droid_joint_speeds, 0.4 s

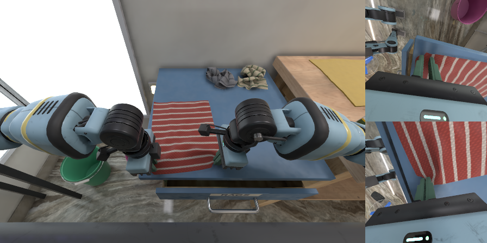R joints 96 41 -76 127 -105 89 -7, 388 -112 136, 0 17 -98, 100 0 0, 2. L joints 107 37 -89 128 77 -84 2, 373 93 135, 0 -12 -99, 100 1 0, 13. Torso joints 356. Base. Head 0 52. Camera 206 0 571, 62 0 -79, 0 -100 0

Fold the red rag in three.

[0.00, 0.00, 0.00, 0.00, 0.00, 0.00, 0.00, 0.96, 0.00, -0.01, 0.00, -0.03, 0.00, 0.00, -0.03, 0.96, 0.000, 0.000, 0.000, 0.000, 0.00, 0.00]
